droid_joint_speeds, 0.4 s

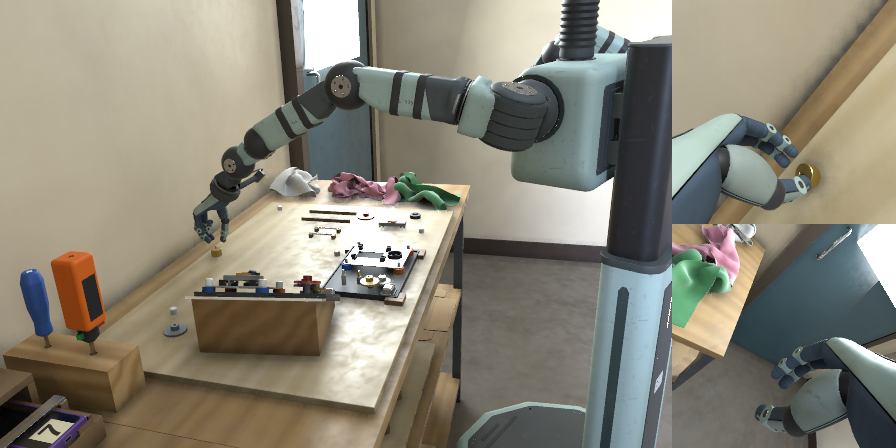R joints 116 99 96 129 84 2 -61, 374 -407 202, 0 0 -100, 100 1 0, 27, tips 12 19 104, 20 60 106, 5 59 106, -8 34 55. L joints 108 20 -11 54 -3 -19 5, 660 444 55, -5 -2 -100, -91 -40 5, 20, tips 13 -23 104, 20 -56 105, 5 -56 105, -8 -34 55. Torso joints 683. Base. Camera -402 1137 527, 66 -67 -35, -73 -68 -6

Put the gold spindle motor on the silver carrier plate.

[0.00, 0.00, 0.00, 0.00, 0.00, 0.00, 0.00, 0.66, 0.000, 0.000, 0.000, 0.000, 0.000, 0.000, 0.000, 0.000, 0.000, 0.000, 0.000, 0.000, -0.04, 0.00, 0.01, -0.06, 0.00, -0.04, 0.01, 0.75, 0.000, 0.000, 0.000, 0.000, 0.000, 0.000, 0.000, 0.000, 0.000, 0.000, 0.000, 0.000, 0.000, 0.000, 0.000, 0.000]
